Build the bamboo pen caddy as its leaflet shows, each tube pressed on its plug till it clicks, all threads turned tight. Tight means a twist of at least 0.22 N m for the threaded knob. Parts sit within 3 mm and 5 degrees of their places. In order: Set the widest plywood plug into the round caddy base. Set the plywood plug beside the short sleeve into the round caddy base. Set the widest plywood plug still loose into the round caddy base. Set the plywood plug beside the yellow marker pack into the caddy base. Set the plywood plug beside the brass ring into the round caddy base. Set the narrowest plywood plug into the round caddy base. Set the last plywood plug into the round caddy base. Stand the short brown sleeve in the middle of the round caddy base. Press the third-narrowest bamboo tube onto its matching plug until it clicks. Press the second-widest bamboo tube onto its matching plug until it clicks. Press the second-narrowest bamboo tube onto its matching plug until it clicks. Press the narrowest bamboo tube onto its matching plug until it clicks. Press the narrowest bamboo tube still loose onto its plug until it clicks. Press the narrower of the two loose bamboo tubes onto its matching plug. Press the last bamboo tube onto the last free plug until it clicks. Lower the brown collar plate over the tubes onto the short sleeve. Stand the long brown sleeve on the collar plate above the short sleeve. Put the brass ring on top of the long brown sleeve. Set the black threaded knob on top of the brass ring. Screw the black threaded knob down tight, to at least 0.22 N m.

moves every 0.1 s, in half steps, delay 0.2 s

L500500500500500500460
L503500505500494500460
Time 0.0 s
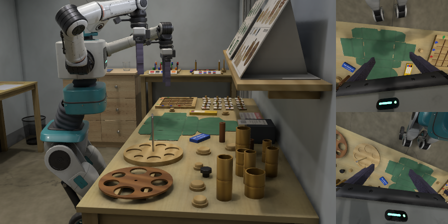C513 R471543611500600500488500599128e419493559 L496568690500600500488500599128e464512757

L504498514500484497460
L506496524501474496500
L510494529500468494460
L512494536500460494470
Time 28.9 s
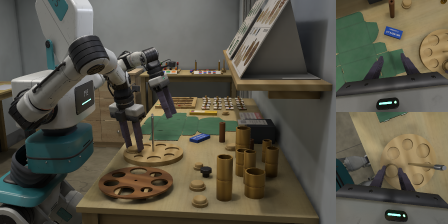C513 R468608564514597520582500443045e450516481 L502592620533594491474500403064e449540693

R498524499
hold
hold
R498512499 L517504486500504497500
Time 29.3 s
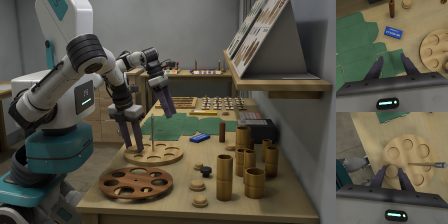C513 R468609564516596522582499443045e449516480 L502592620533594491474500403064e449540693

R498502499499502502510 L536508467498506496500
R498500499499502502509 L555510447498510493500
L570510433498514490500
L576514425496516489500
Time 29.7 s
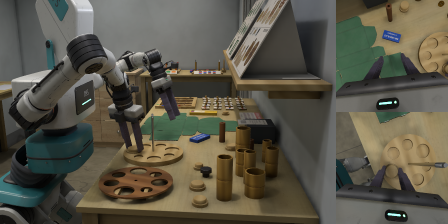C513 R468609563516596521582499442046e449516480 L508593615535593489471500404064e451540691

L579516422495516488500
L579514422495516488500e546504445
R500498500 L579514425495516488500e542506444
R500488497 L583516429495516488500e538512446
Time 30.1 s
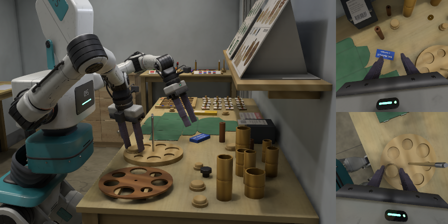C513 R468609563515597521581500442054e449515480 L524596599540590483460500408064e463540680

R501474490 L587516434493516489500
R512472473499500502500 L588518446492516488500
R527478455497502503500 L586518457492514488500
R544488438495504506500 L573516470495512490500
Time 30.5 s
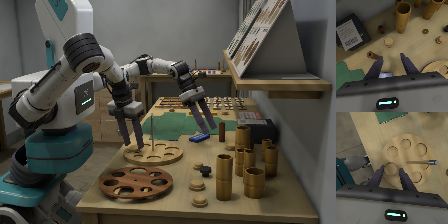C513 R468605562515597521581500442054e448515478 L543600584544586474449500414064e473543666

R556496424493506505500 L551512480496508492500
R560500420493506505500 L527506489497504495500
R561498418492506504507e486516470 L511500496
R560498417490506505500e488512477
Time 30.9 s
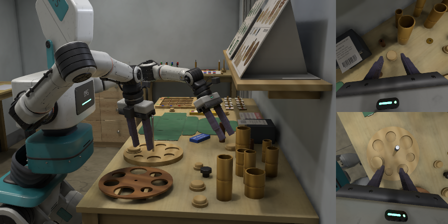C513 R479602547512598517580501439054e444520469 L556603578546582468442500418064e477548658

R560500417490506505500e493516481
R561502418493506505500e497518485
R560500420493506505500
R560500420492506504500
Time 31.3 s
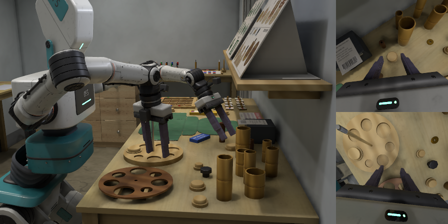C513 R492602529508599511577500436061e442524463 L557603578547582467442500418064e478549658

R560502420492506504500
R560502417493506505500
R558502418493506505500
R557502423492506504500
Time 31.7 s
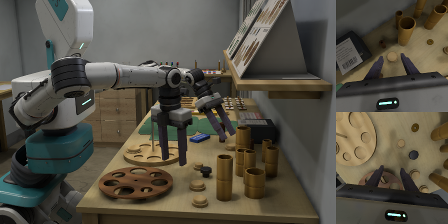C513 R506602511505600506574501433061e443528461 L557603578547582467442500418064e478549658

R554500430492504504500
R541500445495504503500
R528500464496504502500e516500516
R515500479
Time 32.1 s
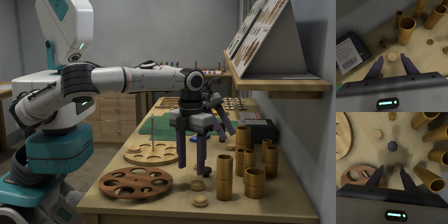C513 R518603495501600501571500430061e448531463 L557603578547582467442500418064e478549658

R506500492
hold
hold
hold
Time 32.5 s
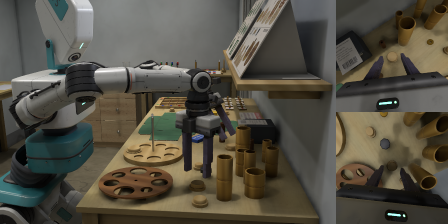C513 R520603491500600500570500429061e450532465 L557603578547582467442500418064e478549658

L505510497
L511520493
L515528489
L517528489
L513522490
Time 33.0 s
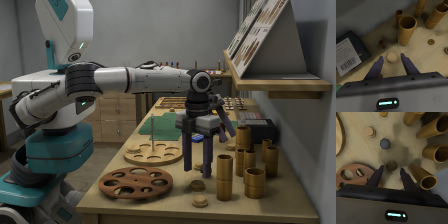C513 R520603491500600500570500429061e450532465 L558605577547582467442500418064e478550657

L508514494
L503506497
hold
L502500501
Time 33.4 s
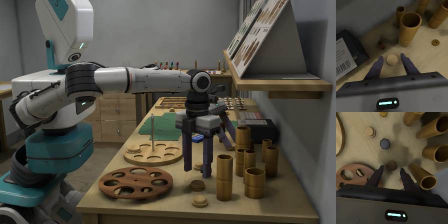C513 R520603491500600500570500429061e450532465 L561610575547582467442500418064e480553653

L502500501500500500466
hold
hold
hold
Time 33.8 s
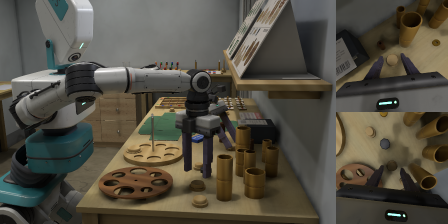C513 R520603491500600500570500429061e450532465 L561610575547582467442500418064e480553653

hold
hold
L498498499
L497486497
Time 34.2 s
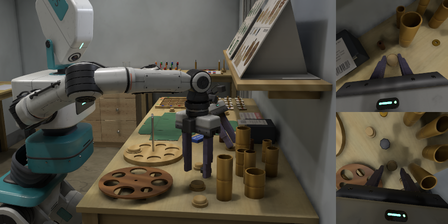C513 R520603491500600500570500429061e450532465 L561610575547582467442500418041e480553653

L490472497500502500500
L461468493500508503500
L431474489503512505500
L409480484505516504500
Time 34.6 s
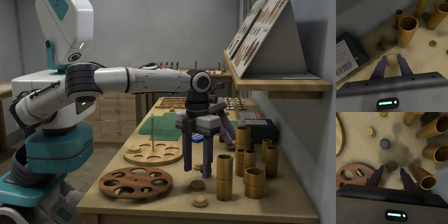C513 R520603491500600500570500429061e450532465 L559606574546582466441500419041e479551654

L398482482503518505500e484476531
L395484482505518507500e484478528
L395486482505518507500e487478518
L393488481505520507500
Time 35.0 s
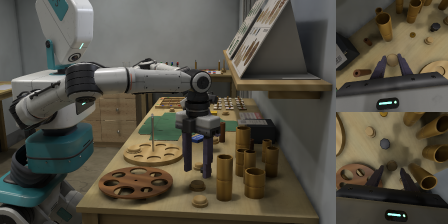C513 R520603491500600500570500429061e450532465 L539602571540584463432500427041e476547660

L392492482505520507500
L398500482506518505500
L409506484506516505500
L437518488503512505500
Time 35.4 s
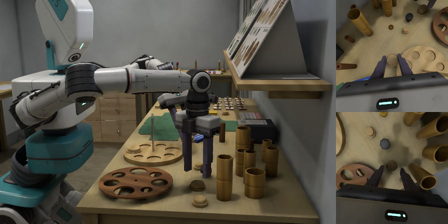C513 R520603491500600500570500429061e450532465 L515599567531587462422500437041e474543664

L465528494
L486524498
L496510499500502500500
hold
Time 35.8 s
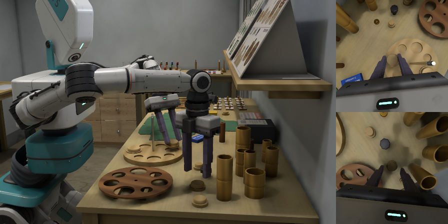C513 R520603491500600500570500429061e449532465 L503604564527588462418500443041e474543664

hold
R502510501 L501502498
R502524501 L501506498
R500534500 L500508500
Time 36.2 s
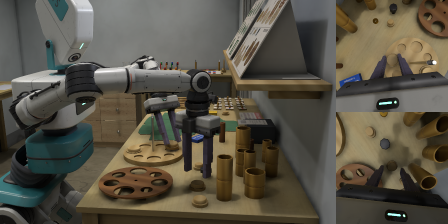C513 R520603491500600500570500429061e449532465 L503604564526588461418500443041e474543665

R500534500 L500508500
R500526500 L501508498497500497500
R500518500500500500465 L501506498495500496500
R500510500 L500504500492498494500
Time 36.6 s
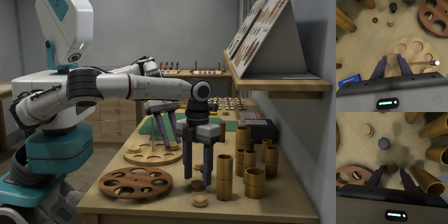C513 R521610491500600500570500429061e450534465 L503606564527588461418500443041e474544664

L500504500488500493500
L499508502488500493500
L499512502491500495500e492508519
L499514502
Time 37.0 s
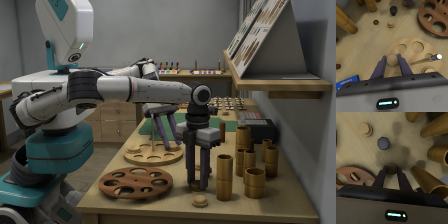C513 R521612491500600500570500429037e451536465 L504607564531584455418500443041e473546668

L499520502500500500500
hold
hold
hold
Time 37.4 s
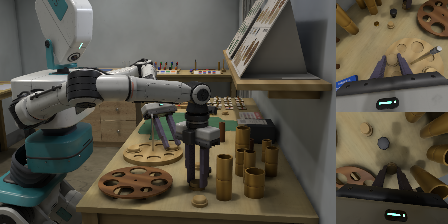C513 R521611491500600500570500429037e451535465 L503608564534581452418500443041e471548671

hold
R502486501 L499512502
R496474507499500502500 L499502502503500503510
R482470527 L499500502503500503509
R467474551497500503500
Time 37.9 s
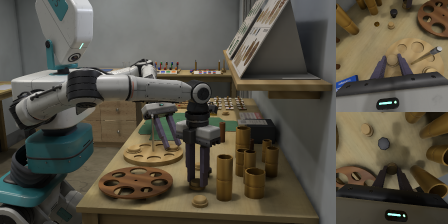C513 R521609491500600500570500429037e450535465 L503608564533581452418500443041e471548671

R456480568496500505500e497470516
R450486578496500505500
R449486580498500506500
R449486580498500506500 L500498500
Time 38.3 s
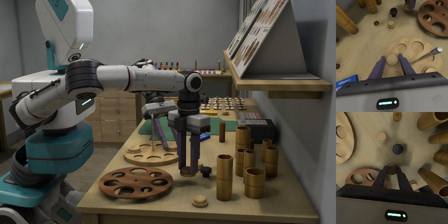C513 R513605503498600497570499429037e449530467 L503608564533582453418500443050e471547671

R446488580498500506500 L498488509
R444488581496500505500 L496476523500498500500
R446492583496500505500e509474539 L508474546498490499500
R447496581e511474543 L524478567498484499500
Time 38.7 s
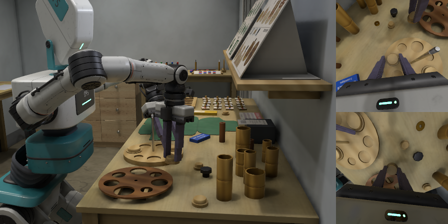C513 R501602521495600494570500429037e450525472 L503606566533582453418500443050e471547671

R450502575499500504500 L538486585498478499500
R457508566499500504500 L548496592498474499500
R471520546499500504500 L554500598498472499500
R483526523 L555502599498470499500e455508544
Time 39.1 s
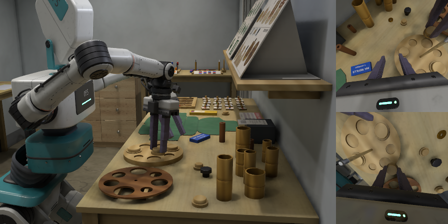C513 R489601538492599492570500429037e453519481 L509602582540581457427500432050e463547682

R494520508 L555502596501470498500
L553502595501470498503
R500502500 L554502598500470500500
L554502598500470500500
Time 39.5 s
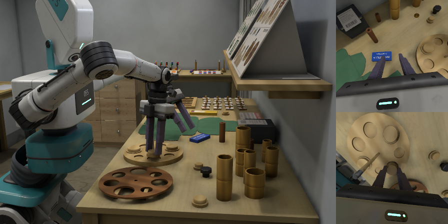C513 R486605543491599492570500429037e455520486 L521602603549580466443500418050e454549692

L554504598501470498500
L554504598501470498500e477500515
L551502598500470497500
L551500598500470497500
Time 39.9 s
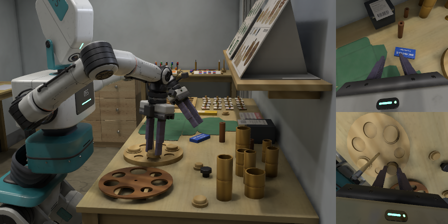C513 R486606543491599492570500429037e455520486 L533603625556580478464500407053e447552697

L550502599501472498500
L550504599500472497500
L548502601501472496500
L545500601501472496500
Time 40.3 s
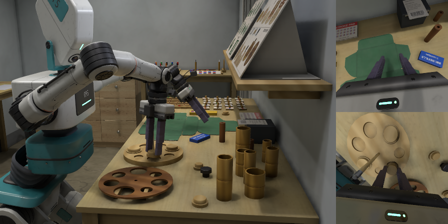C513 R486606543491599492570500429037e455521485 L544603647560579491485500401053e444553699

L544500600500474494500e499500502
L543500601501474493500e504496498
L541500603502472494500
L541498603502474494500
